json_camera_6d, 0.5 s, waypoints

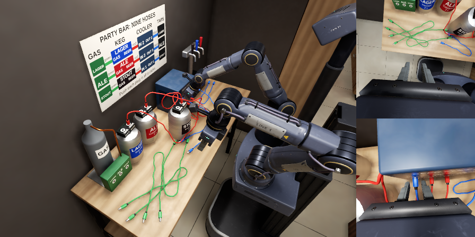R 48 -128 1363, -38 50 78, 52 -58 63, 31. L 92 93 776, -24 63 74, 46 -60 65, 31. Base. Camera 1759, 1 -73 -68
{"right": {"position": [0.048, -0.128, 1.363], "rotation": [-0.767, -0.640, 0.043, 0.520, -0.581, 0.625], "gripper": 0.031}, "left": {"position": [0.092, 0.093, 0.776], "rotation": [-0.854, -0.499, 0.149, 0.464, -0.600, 0.651], "gripper": 0.031}, "base": [0.000, 0.000, 0.000]}

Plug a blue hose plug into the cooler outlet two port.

{"right": {"position": [0.077, -0.158, 1.321], "rotation": [-0.781, -0.624, 0.030, 0.498, -0.592, 0.633], "gripper": 0.031}, "left": {"position": [0.092, 0.093, 0.776], "rotation": [-0.854, -0.499, 0.149, 0.464, -0.600, 0.651], "gripper": 0.031}, "base": [0.000, 0.000, 0.000]}
